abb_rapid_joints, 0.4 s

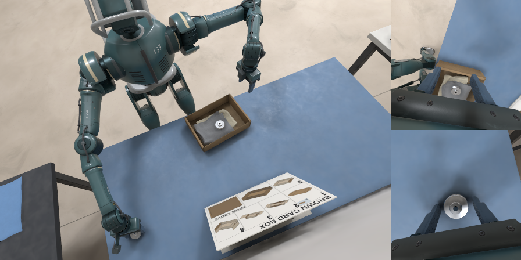R joints 78 28 -94 28 -90 63 14, 667 -395 796, 24 -6 -97, -23 -97 1, 68. L joints 103 85 -94 122 96 -97 -49, 344 369 965, 0 -1 -100, 100 6 0, 64. Torso joints 348. Base. Camera 810 -38 1776, -42 10 -90, 45 88 -11
T_ROB_R: MoveAbsJ [78.5,28.4,-93.5,27.8,-90.5,63.1,13.8], vmax, fine, tool0;
T_ROB_R: g_MoveTo 68.4;
T_ROB_L: MoveAbsJ [103.2,85.0,-93.6,122.4,96.3,-97.1,-48.6], vmax, fine, tool0;
T_ROB_L: g_MoveTo 64.2;
Set_torso [348.0];
Set_base [0.0,0.0,0.0];

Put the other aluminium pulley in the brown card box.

T_ROB_R: MoveAbsJ [78.5,28.6,-93.6,28.0,-90.5,63.1,13.9], vmax, fine, tool0;
T_ROB_R: g_MoveTo 59.2;
